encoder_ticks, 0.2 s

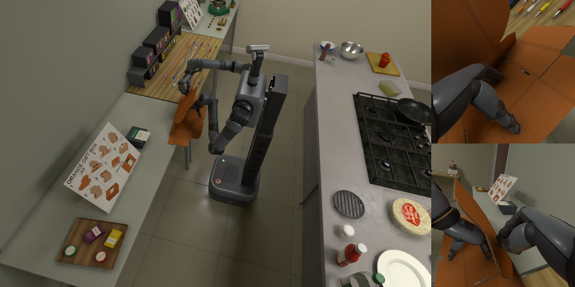R joints 26 58 -20 118 103 -63 -6, 495 -100 1010, -26 45 -86, 58 78 23, 0, tips 15 43 122, 24 52 125, 6 52 125, -13 52 121. L joints 18 16 -58 120 -6 -96 57, 429 -36 880, -3 1 -100, -99 13 3, 96, tips 17 13 122, 29 -106 123, 6 -108 124, -18 -107 121. Torso joints 658. Base. Camera 59 1212 2161, 8 -62 -78, -97 -22 7
2343,2708,1824,3386,3221,1333,1979,0,15,43,122,24,52,125,6,52,125,-13,52,121,2254,2228,1385,3416,1975,957,2695,96,17,13,122,29,-106,123,6,-108,124,-18,-107,121,658,0,0,2048

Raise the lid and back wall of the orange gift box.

2348,2704,1821,3377,3221,1331,1976,0,16,43,122,24,51,124,6,52,125,-13,52,121,2254,2223,1396,3399,2001,956,2688,96,17,13,122,29,-106,123,6,-111,125,-18,-107,121,658,0,0,2048
